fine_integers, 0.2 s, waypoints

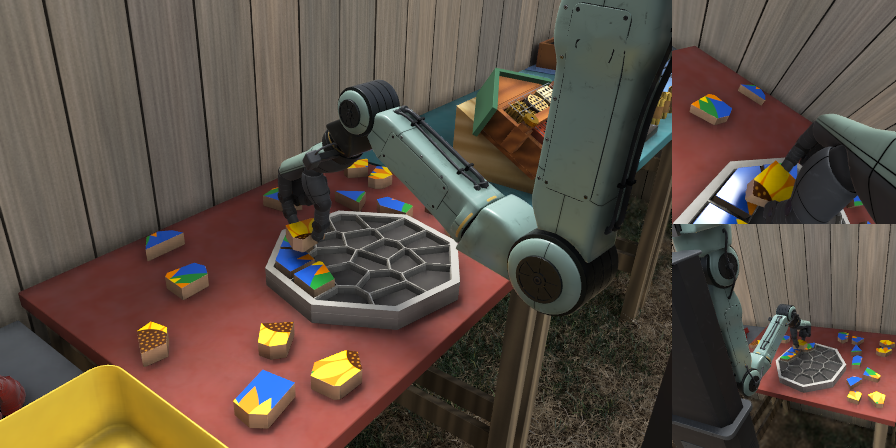R 524 -57 98, 1 1 -100, 98 -18 1, 27, tips 20 24 149, 20 86 150, 8 54 76, -13 51 67. Base. Camera -101 667 606, 54 -70 -47, -79 -61 0
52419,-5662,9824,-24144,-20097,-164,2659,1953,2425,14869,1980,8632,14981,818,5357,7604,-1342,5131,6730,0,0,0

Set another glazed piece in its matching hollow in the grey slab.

50659,-10893,9515,-25119,-18945,-46,1159,2068,4198,14548,2273,6786,14587,819,5359,7594,-1337,5048,6780,0,0,0
